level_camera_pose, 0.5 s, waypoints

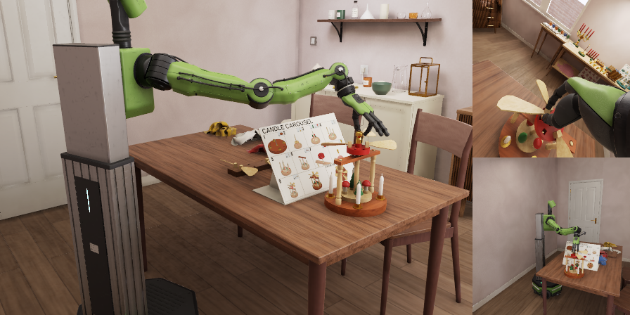R 434 403 1571, 0 100 7, 68 5 -73, 54, tips 20 38 124, 23 60 125, 4 153 102, -18 144 98. Base. Camera 672, -1 30 95, 100 2 0
R608601643500600507568505427054t500500500i500500500m500500500r500500500 B500500500

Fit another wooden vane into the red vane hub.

R608603643502600505568502427039t501512495i498490497
